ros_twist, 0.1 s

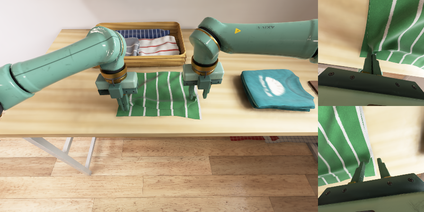R 540 -135 820, 0 -8 -100, 0 -100 8, 36. L 498 115 810, -15 -5 -99, 1 -100 5, 2. Base. Head 0 54. Camera 196 1 1236, 58 0 -81, 0 -100 0

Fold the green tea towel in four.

right_twist: {linear: {x: 0.011, y: 0.000, z: -0.072}, angular: {x: -0.12, y: -0.02, z: 0.00}}
right_gripper: {position: 0.036}
left_twist: {linear: {x: 0.000, y: 0.000, z: 0.000}, angular: {x: 0.00, y: 0.00, z: 0.00}}
left_gripper: {position: 0.000}
cmd_vel: {linear: {x: 0.000, y: 0.000}, angular: {z: 0.00}}
head: {pan: 0.00, tilt: 0.00}
